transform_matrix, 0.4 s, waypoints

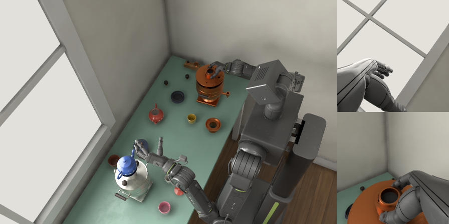R 466 -390 249, 53 37 -76, 56 -83 0, 49, tips 12 10 104, 19 73 107, 5 71 105, -9 36 47, -18 35 43. L 453 277 585, 68 -73 2, -70 -65 -30, 81, tips 13 10 103, 18 -89 104, 3 -90 105, -11 -90 102, -24 -88 86. Base. Camera 15 738 1748, 31 -44 -84, -89 -45 -9
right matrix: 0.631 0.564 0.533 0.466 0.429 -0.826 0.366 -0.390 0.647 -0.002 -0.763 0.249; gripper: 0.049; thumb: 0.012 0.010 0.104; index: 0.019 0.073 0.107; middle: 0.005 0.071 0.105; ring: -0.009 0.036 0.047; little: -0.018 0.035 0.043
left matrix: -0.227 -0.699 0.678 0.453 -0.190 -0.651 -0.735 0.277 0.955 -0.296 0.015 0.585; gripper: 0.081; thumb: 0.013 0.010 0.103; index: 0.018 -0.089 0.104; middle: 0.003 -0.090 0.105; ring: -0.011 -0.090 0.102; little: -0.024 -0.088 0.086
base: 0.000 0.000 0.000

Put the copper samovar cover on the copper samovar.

right matrix: 0.631 0.563 0.533 0.466 0.429 -0.826 0.365 -0.391 0.646 -0.002 -0.763 0.242; gripper: 0.034; thumb: 0.014 0.037 0.098; index: 0.019 0.069 0.108; middle: 0.004 0.050 0.100
left matrix: -0.226 -0.699 0.678 0.453 -0.189 -0.652 -0.735 0.277 0.956 -0.294 0.015 0.584
